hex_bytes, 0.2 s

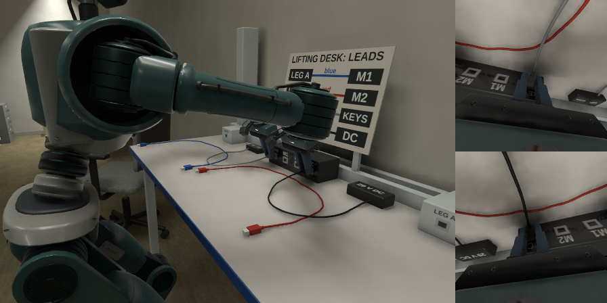R 239 295 830, 31 94 17, -47 0 88, 17. L 151 291 986, 30 94 15, -48 1 88, 17. Base. Camera 337, 0 28 96, 100 0 0

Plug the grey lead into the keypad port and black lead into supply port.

8038017FF800800800B368017FC800800800800B30800800800
